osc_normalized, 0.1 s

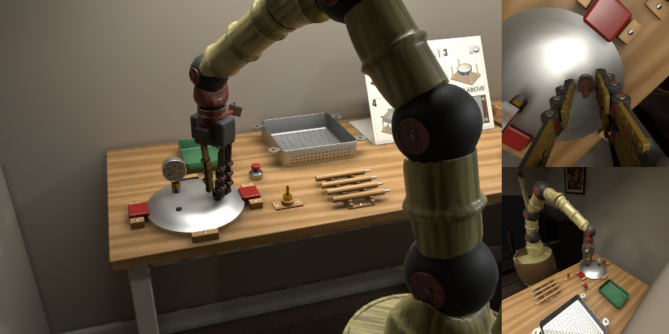R 545 -267 73, 0 -1 -100, -98 22 -1, 29. Base. Camera 87 630 664, 34 -81 -48, -93 -37 -2

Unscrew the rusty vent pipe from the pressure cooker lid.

[0.000, 0.000, -0.002, 0.007, -0.003, -0.321, 0.56, 0.000, 0.000, 0.000]
